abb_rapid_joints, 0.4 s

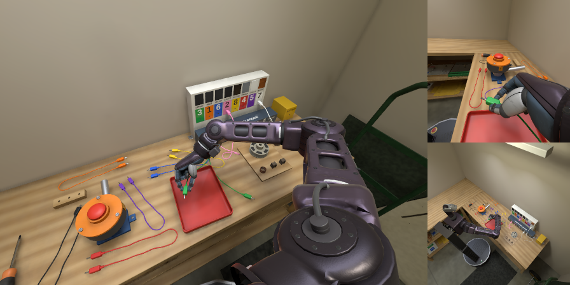R joints 53 65 -70 104 118 -54 -20, 401 -141 139, -47 36 -81, 63 78 -2, 3, tips 14 29 105, 14 50 105, 5 38 53, -9 36 47, -18 35 43. Torso joints 759. Base. Head -37 46. Camera 129 -38 632, 55 -42 -72, -60 -80 1
MoveAbsJ [53.0,64.7,-70.4,103.7,118.5,-54.2,-20.3], vmax, fine, tool0;
g_MoveTo 2.5;
Set_thumb [13.9,28.9,105.0];
Set_index [13.9,50.1,105.4];
Set_middle [5.1,38.0,52.6];
Set_ring [-8.9,36.5,46.9];
Set_little [-18.3,35.0,42.8];
Set_torso [759.0];
Set_base [0.0,0.0,0.0];
Set_head [-36.9,46.0];

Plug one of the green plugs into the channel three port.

MoveAbsJ [48.1,75.3,-70.7,108.4,113.7,-36.1,-4.5], vmax, fine, tool0;
g_MoveTo 0.1;
Set_thumb [14.6,37.9,102.3];
Set_index [14.2,41.8,102.9];
Set_middle [5.0,37.5,53.1];
Set_ring [-8.6,36.2,47.0];
Set_little [-18.0,35.1,43.1];
Set_base [-0.1,-0.2,0.0];
